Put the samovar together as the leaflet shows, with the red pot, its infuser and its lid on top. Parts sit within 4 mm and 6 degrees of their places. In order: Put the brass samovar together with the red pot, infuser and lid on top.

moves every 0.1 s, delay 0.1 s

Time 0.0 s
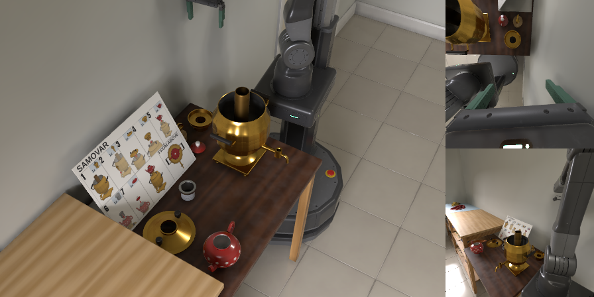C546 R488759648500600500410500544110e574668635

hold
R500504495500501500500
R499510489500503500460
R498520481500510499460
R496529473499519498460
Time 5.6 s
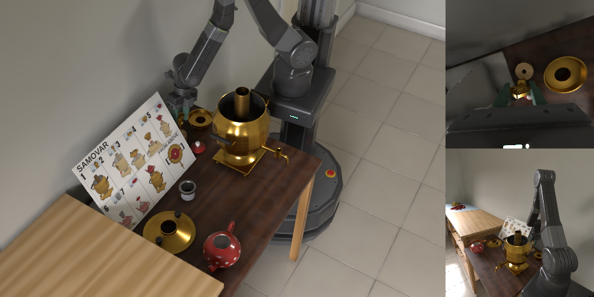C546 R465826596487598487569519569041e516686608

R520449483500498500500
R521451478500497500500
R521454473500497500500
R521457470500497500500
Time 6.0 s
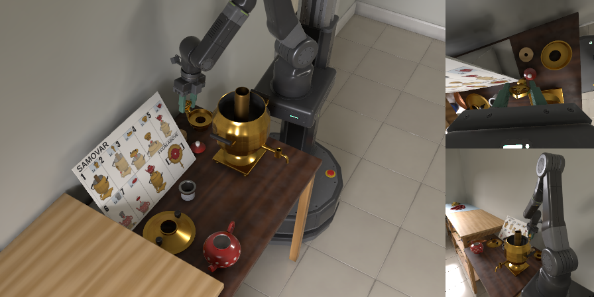C546 R474803586487598487566519572041e537676613

R523460467499497500500
R524463464499497500500
R526466462500497499500
R527470460500497499500
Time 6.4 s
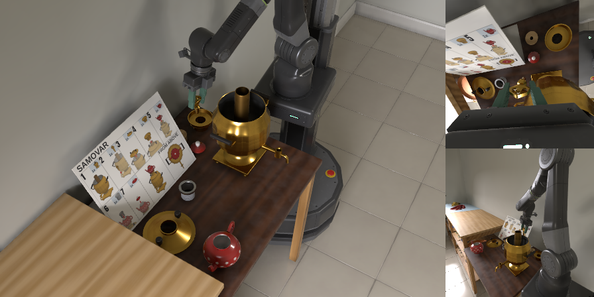C546 R485788570488598486563519575041e551671617

R530475459499497500500
R533479459499497500500
R537485461500497500500
R541490463500497500500
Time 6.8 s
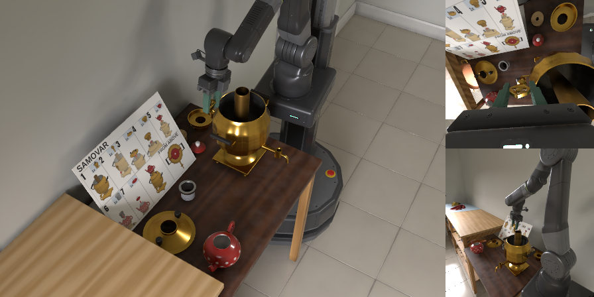C546 R499780553488598486560519578041e558670617

R546498469499497499500
R550505476499497499500
R552512484
R552518490500497500500
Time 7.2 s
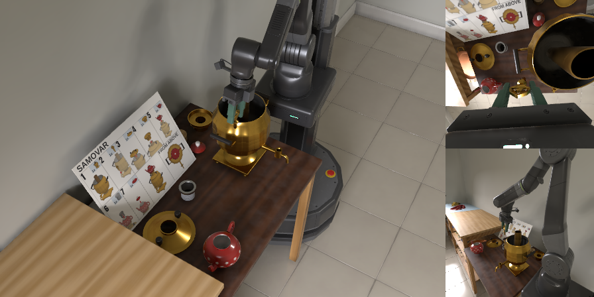C546 R521782543488598485557519580041e563670617

R551524497
R549529504499497499500
R545533511499497499500
R541535516500498499500
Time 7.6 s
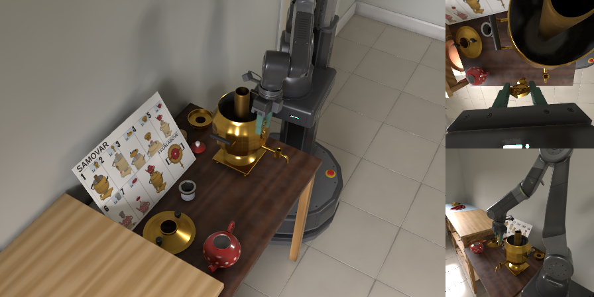C546 R541795545489598484554519582041e567670615

R533533517500498499500
R525529518
R516521515
R508513510
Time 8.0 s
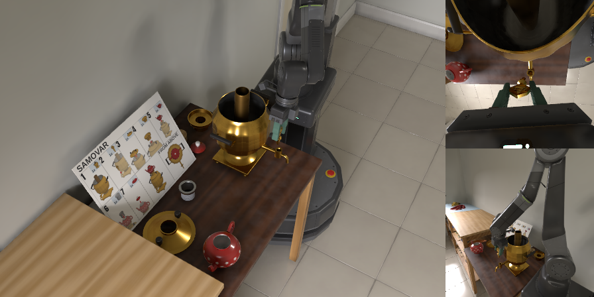C546 R550806552490598484553519583041e570671610

R503506505
hold
hold
hold
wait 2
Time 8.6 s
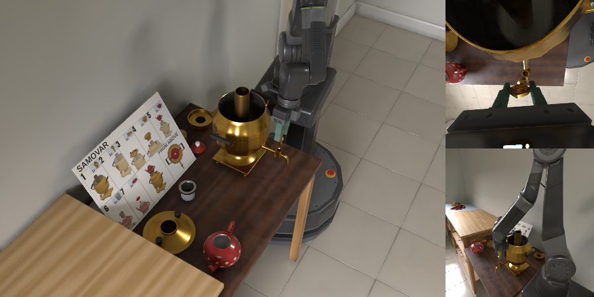C546 R551807552490598484553519583041e571671609

R498500500
hold
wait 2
R500507501
R500514502
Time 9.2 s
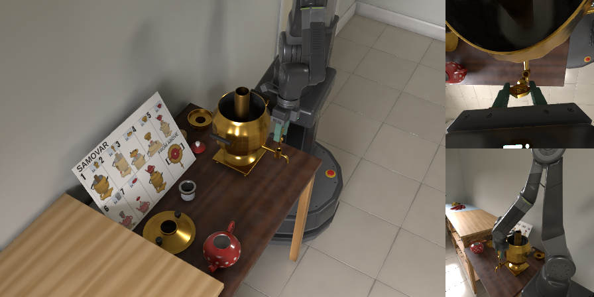C546 R550807552490598484553519583041e570672607

R500518501
R500520500
R500520500
R500517501
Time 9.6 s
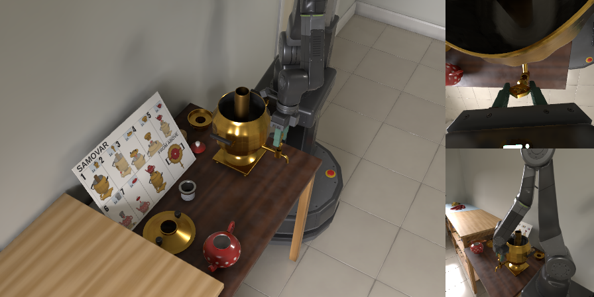C546 R550816552490598484553519583041e571675597

R499513501
R499509500
R500505500
R500501500
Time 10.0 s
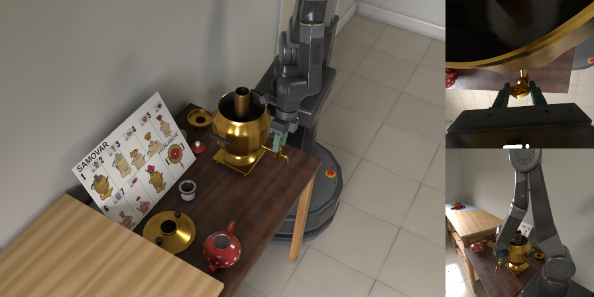C546 R550821552490598484553519583041e570677591

hold
hold
R500501500500500500519
hold
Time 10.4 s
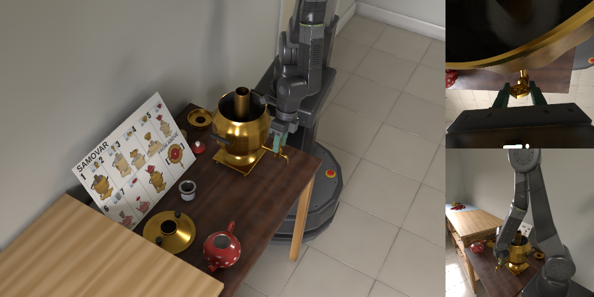C546 R550821552490598484553519583041e570678591

hold
hold
hold
hold
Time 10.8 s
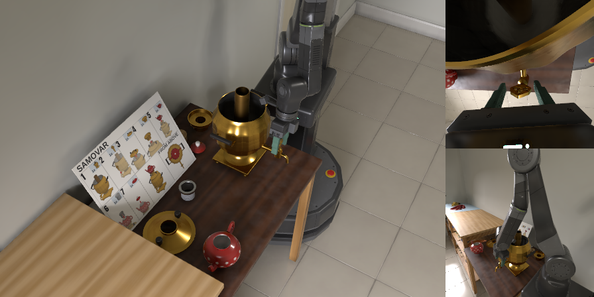C546 R550821552490598484553519583060e570678591

hold
hold
R499489501
R499477500
R497465497
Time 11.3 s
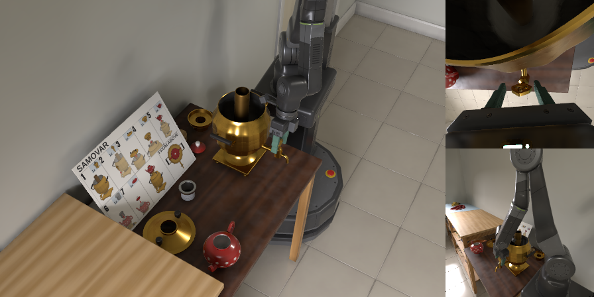C546 R550815552490598484553519583060e570675597

R491460492
R480466481501497500500
R469477470502494500500
R462489464503492499500
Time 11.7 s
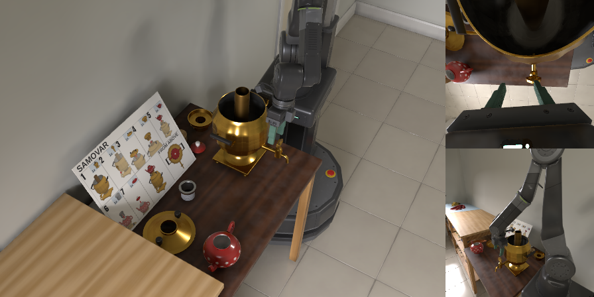C546 R542803544491598484549518585060e567672606

R460498463503490499500
R459506463502489499500
R458510464502488500519
R458512466503488500500
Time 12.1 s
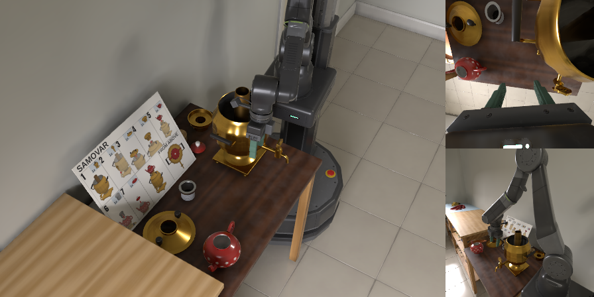C546 R525804528495599487535514593060e558678591

R459514468503488499500
R458516469502488499500
R457517471502488500500
R457517472503488501500
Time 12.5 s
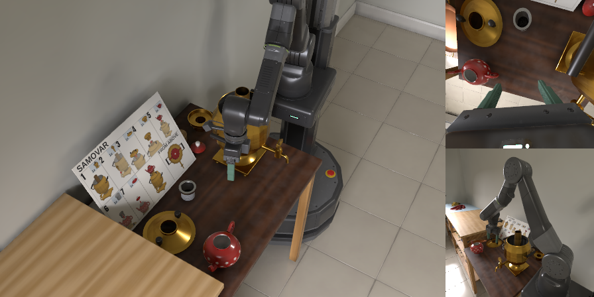C546 R504812513499600492516508598079e546689575

R457518474503488500500
R456520475502488500500
R455521476502488500500
R455521477503488501500
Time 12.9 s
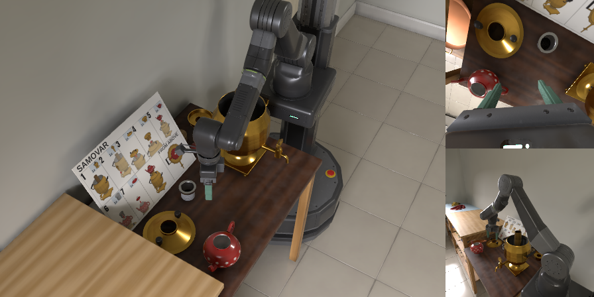C546 R487820503500600495500505600079e534704563

R455522479503488501500
R455524480502489501500
R456524481502491501500
R463522484501494501500
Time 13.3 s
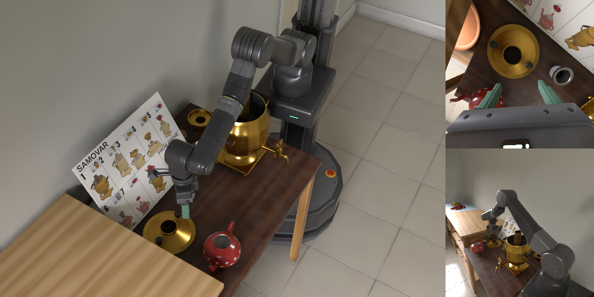C546 R468830494500600500484500599079e522724554

R471519488500496500500
R481512493
R490507496500499501500
R497502498
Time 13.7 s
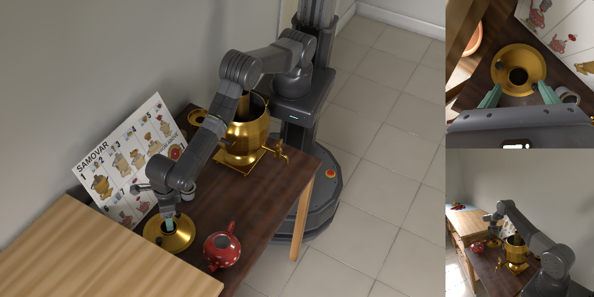C546 R458836490500600501480499598079e516736550

hold
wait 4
R502499500
hold
R501499501
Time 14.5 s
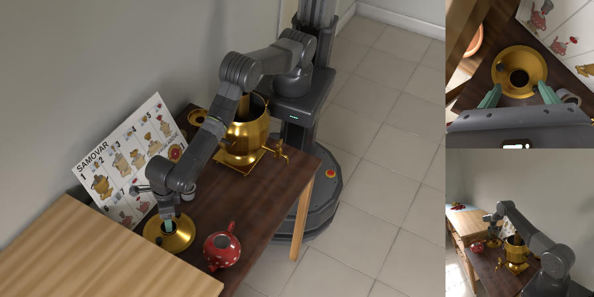C546 R459836490500600500480500598079e516736550

hold
hold
R501505500
R501512500
R501519501
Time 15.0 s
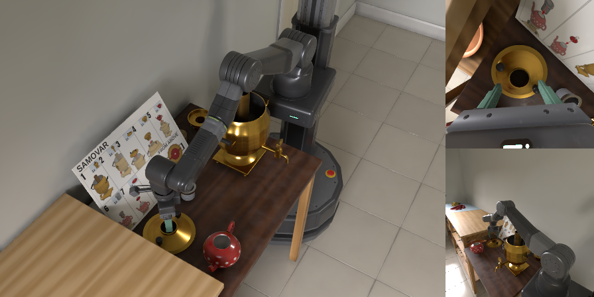C546 R459838490500600500480500598079e516738550

R501520501
R501518501
R501514500
R500507500499500500500
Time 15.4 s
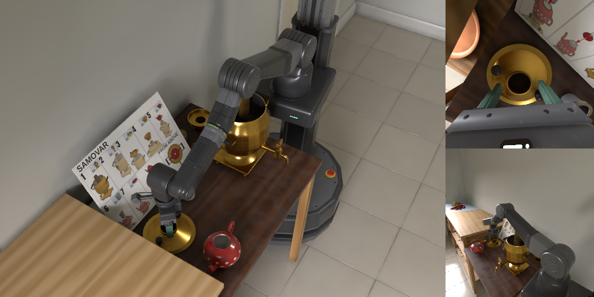C546 R459846490500600501480499598079e515742548

R500502501
hold
R501499501500500500467
hold
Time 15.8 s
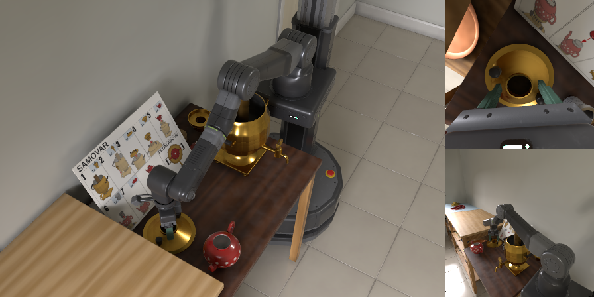C546 R459848490500600500480500598079e515742548

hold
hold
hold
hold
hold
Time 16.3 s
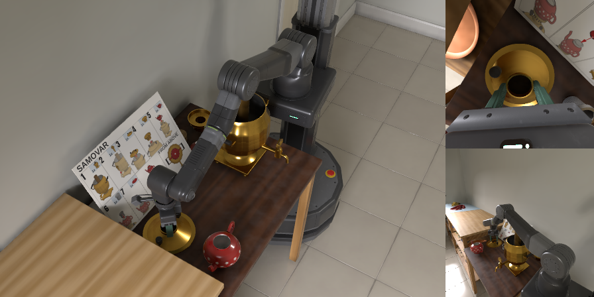C546 R459848490500600500480500598057e515742548

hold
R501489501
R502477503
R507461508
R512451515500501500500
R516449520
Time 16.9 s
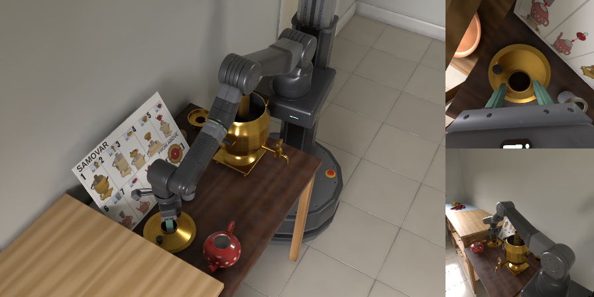C546 R461834493500600499481500598052e518729552

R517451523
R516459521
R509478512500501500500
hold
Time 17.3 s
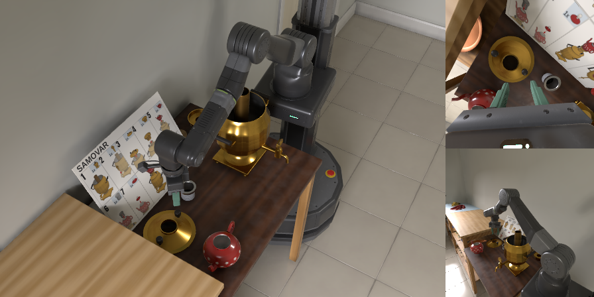C546 R467818501499600499481501598046e523713560

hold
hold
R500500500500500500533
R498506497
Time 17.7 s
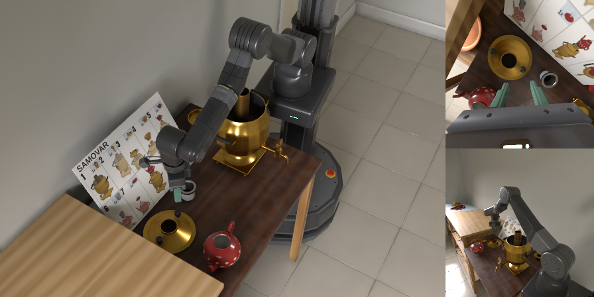C546 R467818501500600500482500598046e523714560

R494515493500499500500
R490525487
R487532483500498500500
R487536483500498500500
